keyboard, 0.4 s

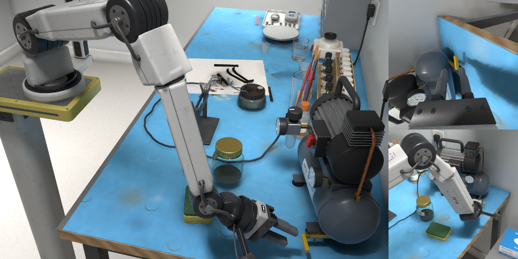R 182 626 539, 86 52 -1, -52 86 0, 22. Camera 696, 0 57 82, 100 0 0

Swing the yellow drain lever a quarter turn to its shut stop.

> d26 f21 s6 l3
